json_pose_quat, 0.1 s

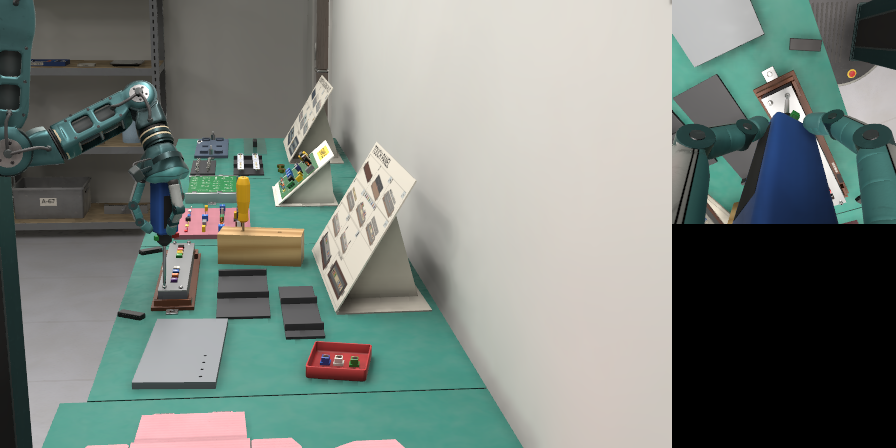R 288 98 167, 0 0 -100, -85 53 0, 39, tips 0 -24 151, 25 14 152, -27 16 152. Base. Camera 1130 -1434 638, -30 92 -26, 95 31 1
{"arm": {"position": [0.288, 0.098, 0.167], "rotation": [0.001, -0.485, 0.875, 0.002], "gripper": 0.039, "thumb": [0.000, -0.024, 0.151], "index": [0.025, 0.014, 0.152], "middle": [-0.027, 0.016, 0.152]}, "base": [0.000, 0.000, 0.000]}

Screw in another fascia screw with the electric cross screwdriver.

{"arm": {"position": [0.288, 0.098, 0.162], "gripper": 0.024, "thumb": [0.000, 0.004, 0.135], "index": [-0.013, -0.008, 0.126], "middle": [0.011, -0.006, 0.127]}}
